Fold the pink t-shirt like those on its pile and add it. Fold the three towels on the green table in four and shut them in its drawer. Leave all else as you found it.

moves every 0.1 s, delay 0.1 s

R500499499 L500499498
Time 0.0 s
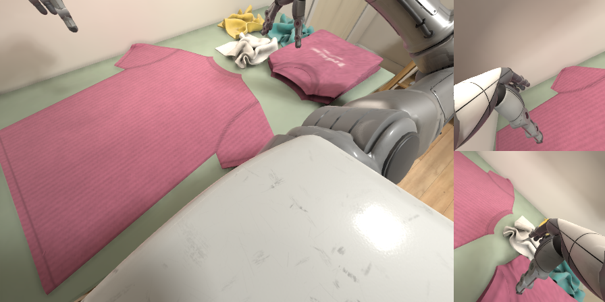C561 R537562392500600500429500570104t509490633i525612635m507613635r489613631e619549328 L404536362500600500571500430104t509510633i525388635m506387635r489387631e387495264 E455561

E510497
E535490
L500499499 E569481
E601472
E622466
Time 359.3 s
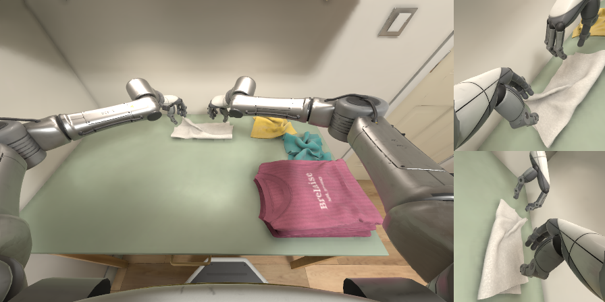C549 R485614409501597524412490546042t514522634i525580635m506580636r489580631e578557333 L438613408504599510458511410042t514478634i525420636m507420636r489420631e371559309 E500549

hold
R502500502499502501500t500502500i500499500m500498500r500499500 L501500505500503500500i500502500m500502500r500502500
R504501506498504501500t501505500i500496500m500495500r500495500 L500501511500507501500i500501500m500501500r500503500
R507504510496506501500m500495500 L500504518499510502500t500491499i499505499m500503499
R509506512496507502500t500501500i500500501m500499500 L501506522499512502500t500500501i500502500m500502500r500501500
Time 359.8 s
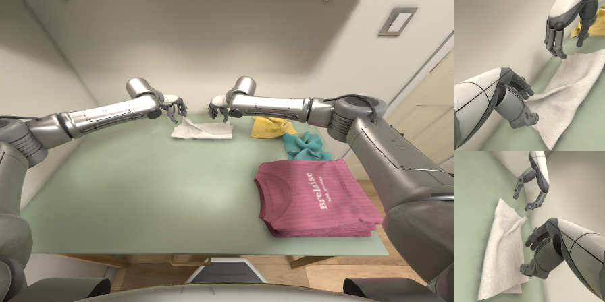C549 R486614410501597523413490548039t514523634i525578635m506578636r489579631e577557333 L438613410504599509454510412041t514478634i525421636m506421636r489422631e373558310 E500549

R509508513496508502500t501509498i500496499m500498499e490501502 L501508523500514503500t500499500i500501500m500501500
R508510512495509501500t500501500i500499500m500499500 L501509521500515503500t500492498i500506499m500504499
R507510510495510501500t500504499i500496499m500498499 L501511517500515503500t500499500i500499500m500501500
R506512507495509502500t500509498i499494499m500496499 L501513513500514503500i500499500
R505514506495508501500t500498500i500500501m501500500 L501515509499512503500m500498501
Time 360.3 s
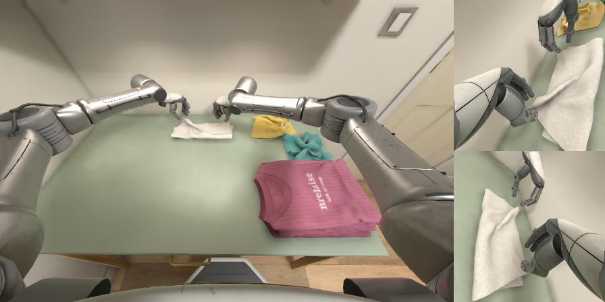C549 R490620416501599512423493563028t515529633i525574635m506574635r489575631e572559334 L437620422501600507431506428030t515472633i525426635m506425635r489423631e387558321 E500549

R504516504494506501500t499496501i500502501m500501501 L502516506497509502500m500499500
R502516502494504500500 L502518503496506501500t500501500
R502515501495503500500 L502518502497504501500
R501512500496502500500 L501514500498503501500
R502509499497502500500 L501510499498502500500
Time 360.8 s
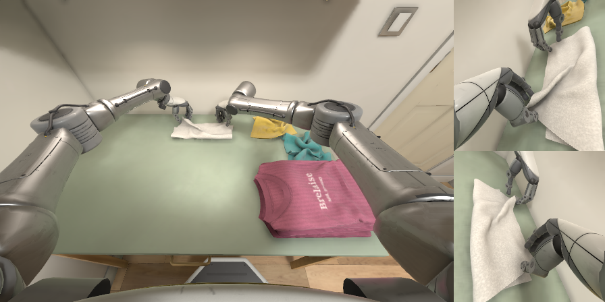C549 R491629418501600502429499570031t515527634i525574636m506574635r489575631e566562334 L438629425500600501422501438035t514475634i525424635m506424635r489423631e399562326 E500549

Rt500499500
hold
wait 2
Rt500498501
L501499498
L501499497
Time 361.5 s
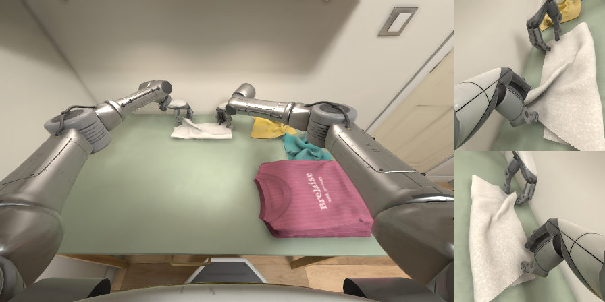C549 R492631419501600500429501571030t515528634i525575636m506574635r489575631e565563334 L438631425500600500421500439035t514475634i525424635m506424635r489423631e401563327 E500549

Rt500497501
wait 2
Rt501503500i500496500m500496500r500497500 Lt500497500i500503500m500503500r500504500
Rt501506500i500494500m500495500r500495500 Lt501496500i500504500m500505500r500505500
Ri500494500m500495500 Lt501496500i500504500m500505500r500505500
Rt501506500i500494500m500495500r500495500 Lt501496500i500504500m500505500r500505500
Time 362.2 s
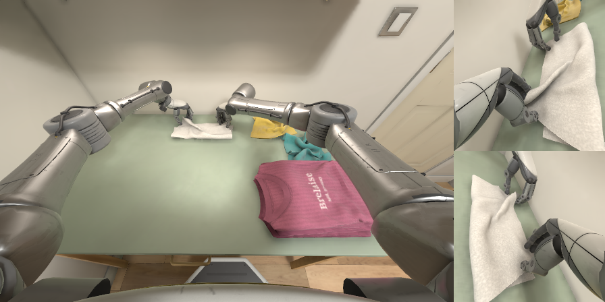C549 R492631419501600500429501571026t515529635i525572636m506572636r489573631e565563334 L438631425500600500421500439032t515474634i525426635m506426635r489426631e401563327 E500549

Rt501507500i500493500m500495500r500495500 Lt501496500i500504500m500505500r500505500
Rt501508500i500493500m500495500 Lt501496500i500504500m500505500r500505500
R500501499t502509499i500493499m500494500r500495500 Lt501495500i500504500m500505500r500505500
Ri500492499m500494500r500495500 Li500504500m500505500r500505500
Rt501504499i500493500m500494500r500495500 Lt501495500i500504500m500505500r500505500
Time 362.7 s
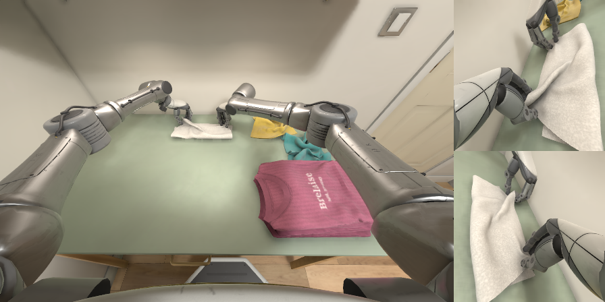C549 R492631419501600500430501571012t516534636i525562636m506563636r489565631e565563334 L438631425500600500421500439019t515468634i525432635m506435635r489434632e401563327 E500549

Ri500494500m500494500r500495500 Lt501495500i500505500m500505500r500506500
Ri500493499m500494499r500495500 Lt501495500i500505500m500505500r500506500
Ri500493498m500494499r500495500 Lt501494500i500505500m500505500r500506500
Rm500494499r500495500 Lt501494500i500505500m500505500r500506500
Rt501512497i498495498m500498499r500493500 Lt501493500i500505500m500506500r500506500
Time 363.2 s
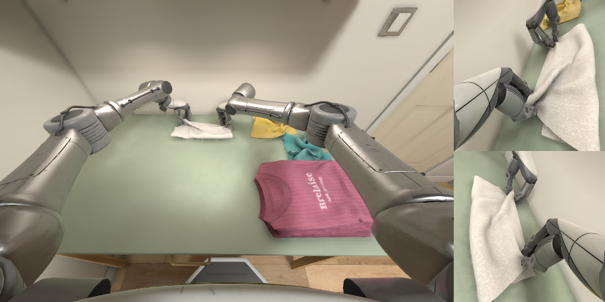C549 R492631419501600500430501571004t516535635i526554636m506555636r489558631e565563334 L438631425500600500421500439008t516464635i525438636m506441636r489442632e401563327 E500549

Rt503525492i496490496m500495497r500495500 Lt501493500i500506500m500506500r500505500
Rt505537484i495483492m499492495 Lt501491499i500506499
Rt505538482i495481490m499491494 Lt501496499i499507499m500504499
Rt505537482i495480490m499492495 Lt502486496i498507498m500505498
Rt505537482 Lt503472490i496514495m499509495
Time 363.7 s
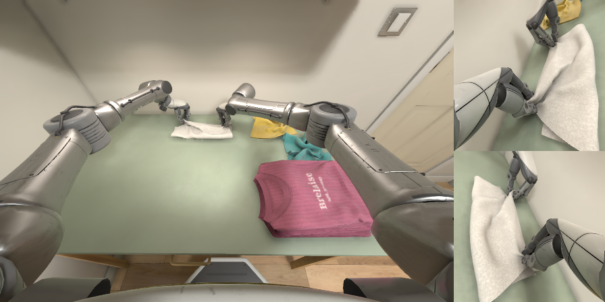C549 R492631419501600500430501571000t517540634i524553635m505550633r489551631e565563334 L438631425500600500421500439001t516462636i526444636m507446637r489449632e401563327 E500549

Rt504535483 Lt505460482i495520491m498512493
Rt504532484i493479490m501496498 Lt506458480i495521490m498513493
Rt502523488i493480490m501497499 Lt506459480m500513493
Rt502523488m500497499 Lt505460480i495522489r500499500
Rt502524487i492478489 Lt505460480
